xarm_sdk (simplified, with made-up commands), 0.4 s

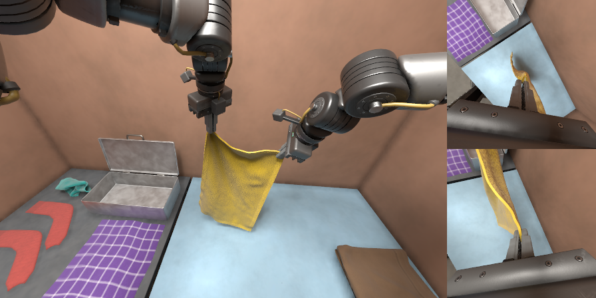R 572 -133 1335, 45 25 -86, 89 -21 41, 3. L 577 90 1413, 22 6 -97, 69 -71 11, 3. Base. Head 6 34. Camera 138 8 1641, 82 8 -57, 10 -100 0
right.set_servo_cartesian([571.9, -132.8, 1334.5, 154.4, -18.3, 85.4])
right.set_gripper_position(22)
left.set_servo_cartesian([577.4, 90.3, 1413.0, 173.6, -11.6, 45.4])
left.set_gripper_position(25)
base.move(0.0, 0.0, 0.0)
head.move(5.7, 34.5)

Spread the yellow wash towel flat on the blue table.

right.set_servo_cartesian([578.6, -141.1, 1365.0, 155.3, -10.6, 87.5])
right.set_gripper_position(0)
left.set_servo_cartesian([580.8, 92.1, 1412.2, 172.9, -14.2, 35.8])
left.set_gripper_position(45)
base.move(0.2, 0.0, 0.0)
